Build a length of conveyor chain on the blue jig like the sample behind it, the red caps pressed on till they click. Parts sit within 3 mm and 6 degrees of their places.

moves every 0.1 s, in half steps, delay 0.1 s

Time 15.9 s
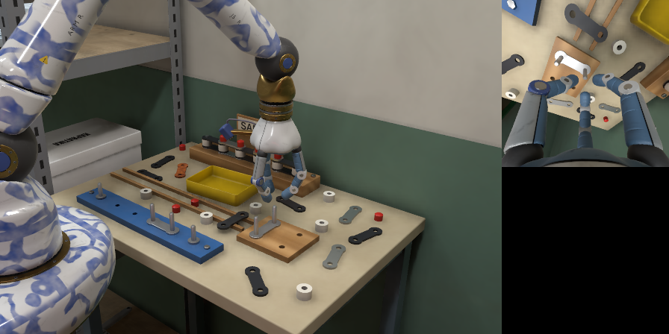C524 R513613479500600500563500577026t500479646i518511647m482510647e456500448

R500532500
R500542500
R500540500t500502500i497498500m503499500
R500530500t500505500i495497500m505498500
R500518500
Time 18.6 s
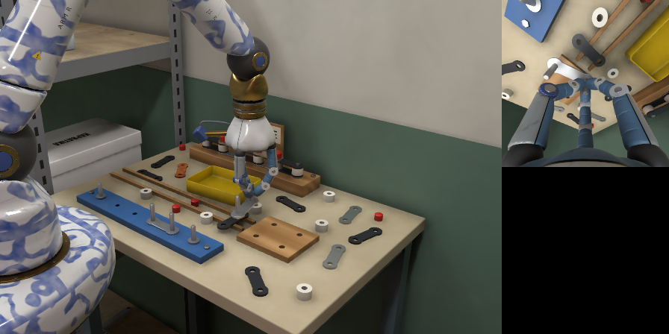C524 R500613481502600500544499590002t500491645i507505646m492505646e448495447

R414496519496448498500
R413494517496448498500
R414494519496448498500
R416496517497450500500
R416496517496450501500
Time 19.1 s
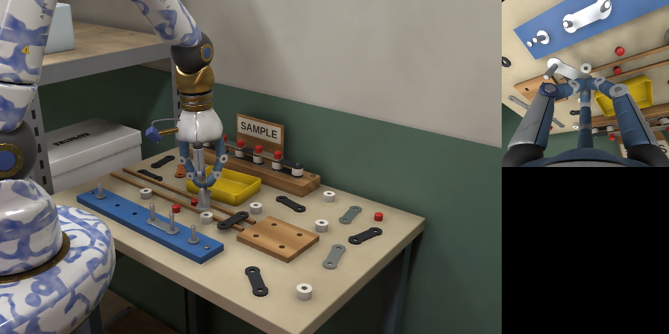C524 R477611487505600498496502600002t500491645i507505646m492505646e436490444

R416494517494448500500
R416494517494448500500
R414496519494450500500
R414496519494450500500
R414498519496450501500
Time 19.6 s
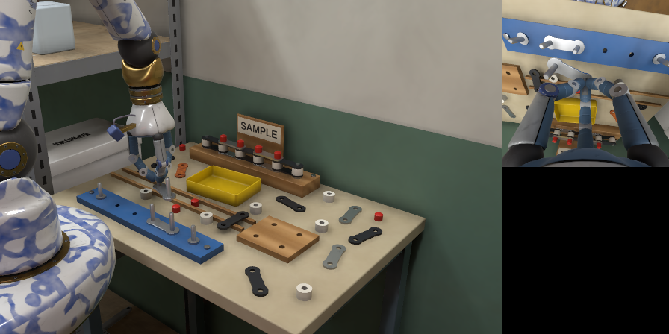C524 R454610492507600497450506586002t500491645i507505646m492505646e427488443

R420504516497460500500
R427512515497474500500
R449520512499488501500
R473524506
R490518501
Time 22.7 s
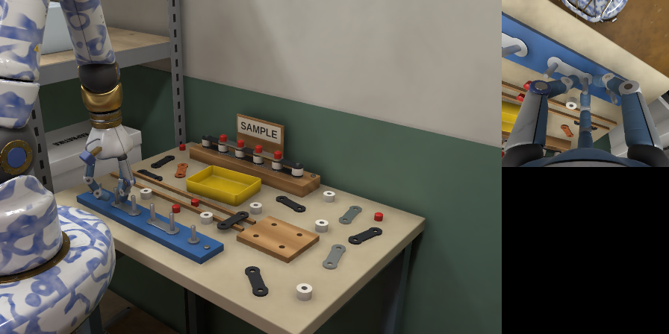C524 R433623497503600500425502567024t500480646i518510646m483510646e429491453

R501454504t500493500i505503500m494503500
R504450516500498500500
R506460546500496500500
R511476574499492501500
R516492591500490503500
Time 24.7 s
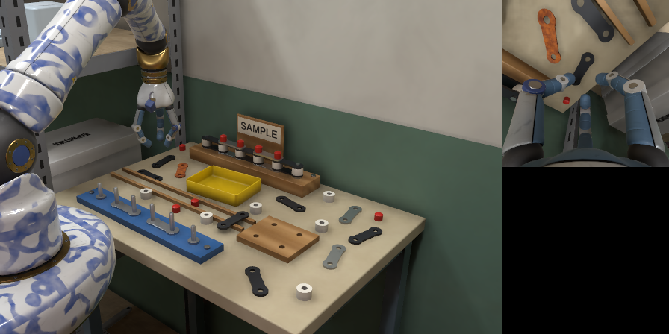C524 R445620563500600500412500547037t500473646i523513646m477513646e442522488

hold
R500500500
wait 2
R500486500
R500474500
R504472504
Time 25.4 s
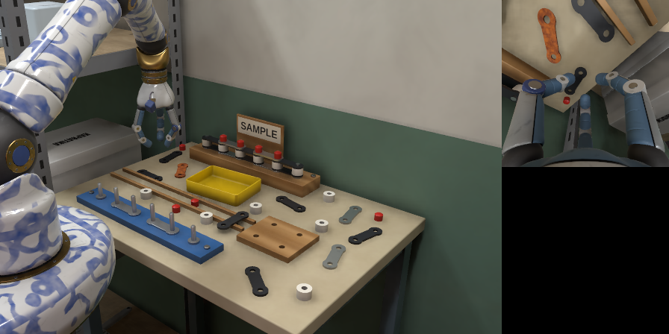C524 R445619563500600500412500547037t500473646i523513646m477513646e442522488

R508478512
R512496525
R516514532
R516524529
R511524517
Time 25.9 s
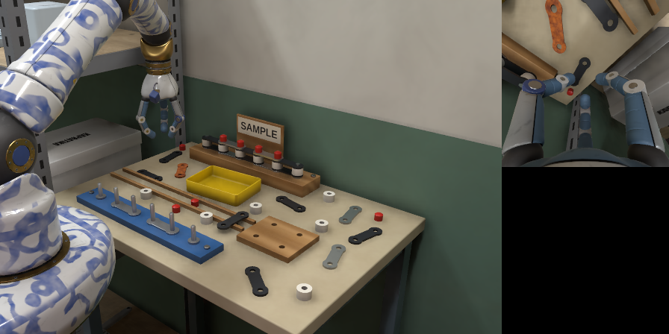C524 R448616567500600500412500547037t500473646i523513646m477513646e442525491

R505516509
R501508504
hold
hold
hold
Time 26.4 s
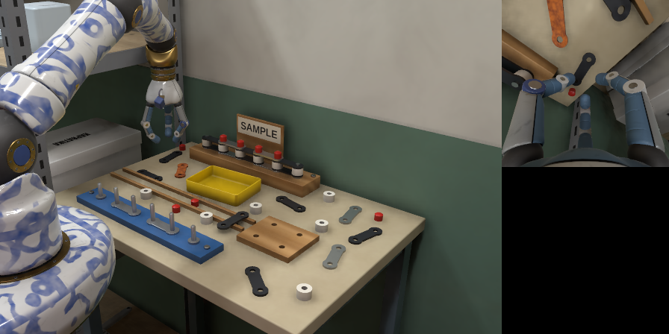C524 R449620570500600500412500547037t500473646i523513646m477513646e442530493

hold
R500500500
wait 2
R501516499500502500500
R501532499
R500542500
R501542501501500501500
R500532500
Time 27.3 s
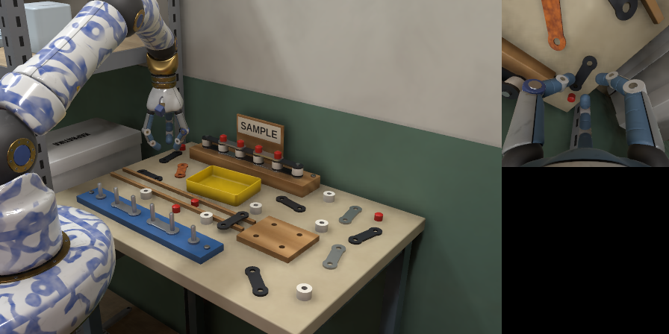C524 R449626570500600500412500548037t500473646i523513646m477513646e443532494

R500518500
R499508499
hold
hold
Rt500502500i499499500m502499500
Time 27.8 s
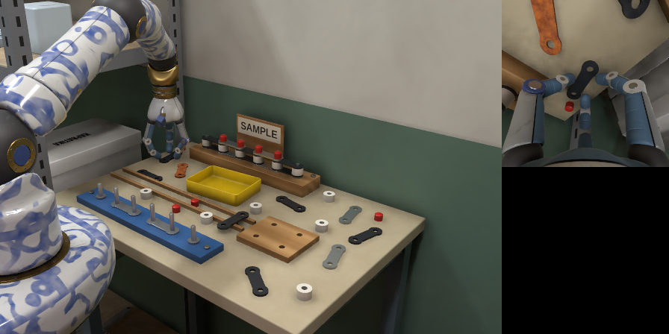C524 R449631570500600500412500548037t500474646i523513646m477513646e443535495

Rt500504500i497498500m504498500
Rm504498500
Rt500504500i497498500m504498500
Rt500504500i497498500m504498500
Rt500504500i497498500m504498500
Rt500504500i497498500m504498500
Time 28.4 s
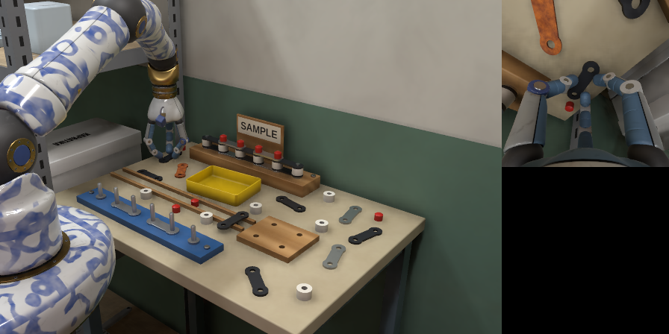C524 R449631570500600500412500548026t500479646i519511646m482510647e443534495

Rt500499500i497498500m504497500
Ri497498500m504497500
Ri496498500m500499500
Ri496498500
Ri496498500
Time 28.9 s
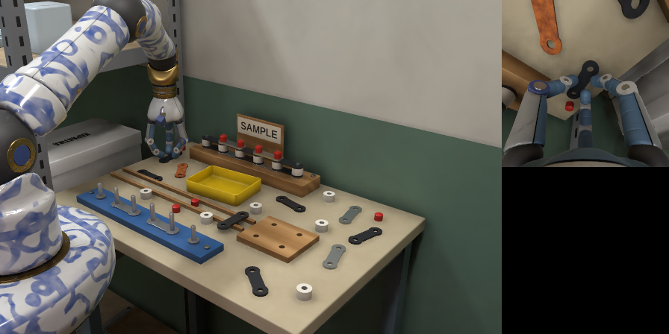C524 R449631570500600500412500548021t500479646i515509646m486508647e443534495

Ri496497500
Ri496497500
Ri496497500
Ri495497500
Ri495496499
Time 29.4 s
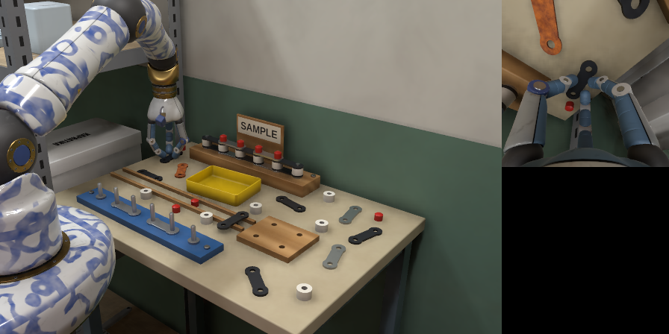C524 R449631570500600500412500548019t500478646i510507647m485509647e443534495

Ri495496499
Ri498498499m502499499
Rt500508497i490493494m511494495
Rt500515494i483489487m519489489
Rt500518492i479486483m522488486
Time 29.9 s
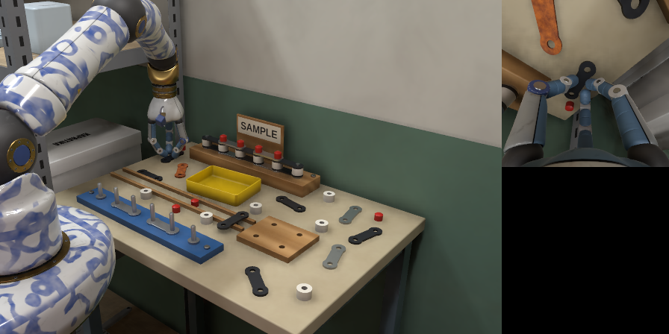C524 R449631570500600500412500548010t500480646i504505646m490506645e443534495

Rm517490488
Rm513496492
Ri486483486m506500497
Rm500502501
Rt500512494i489486489m500503503
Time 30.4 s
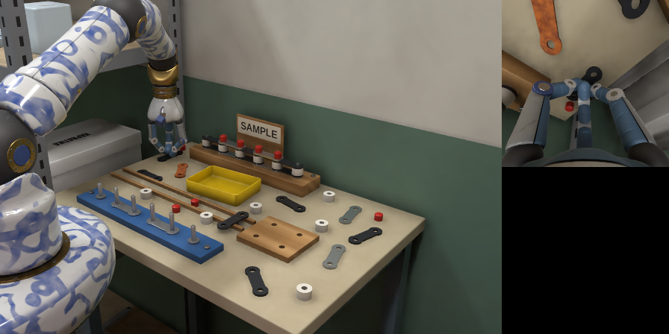C524 R449631570500600500412500548004t500487643i495505641m507494632e443534495

hold
Rt500499503i508497505m486510514
Rt500501503m487510515
Rt500504502i508497504m487510514
Rt500498500i516502502m480514511
R500504500t500492499i520505502m475516509
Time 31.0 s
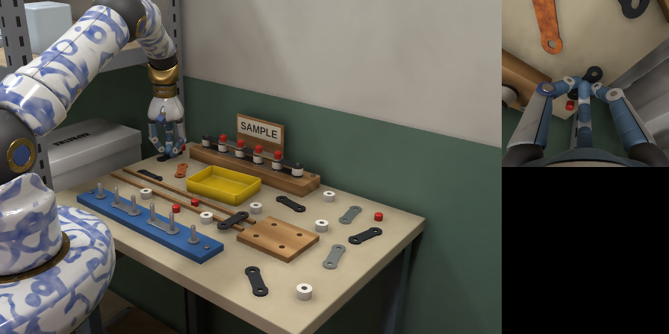C524 R449631570500600500412500548003t500486648i498507645m506495637e443534495

Rt500487499i523506501m474516508
Ri519507501m481513504
Ri518506502m489507502
Ri514504502m491506502
Ri511503502m493505502
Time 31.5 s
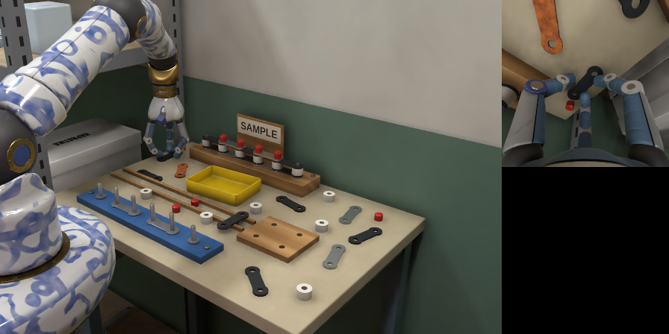C524 R449631570500600500412499548032t500474647i520513645m481511645e443534495

Ri509502502
R499500499i507502502m498502501
R499490499i506502503m502499500
R499476499i503502502
R500464500i496499500
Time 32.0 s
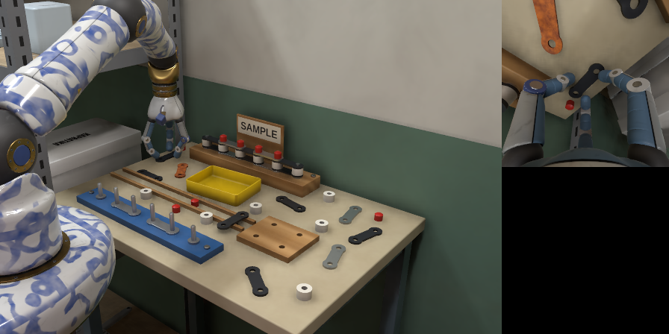C524 R449630570499600500412499548044t500473647i530515647m475515647e443534495

R500462500i493498499
R500468500i493498499
R500478500
R500486500
R500492500
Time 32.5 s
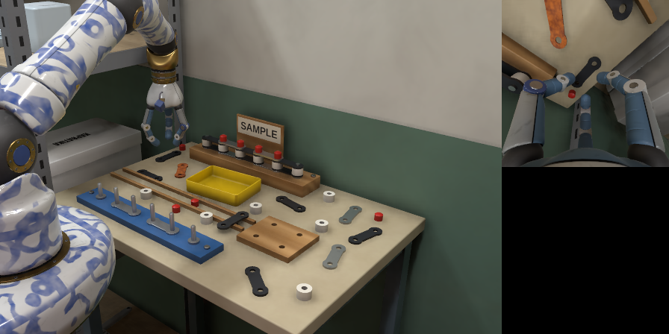C524 R449622570500600500412500548039t500473647i524514647m477514647e443530493

hold
hold
hold
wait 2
R496516501500512500500
R491532505500524500500
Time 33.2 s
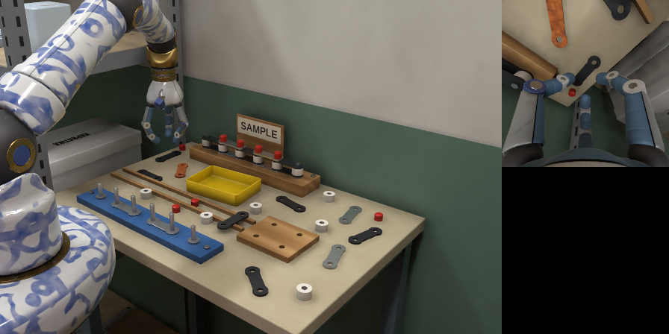C524 R449621570500600500413499549038t500473647i523514647m477514647e443530493

R491542505500522500500
R497542503500516500500
R500534500500510500500
R500520500
hold
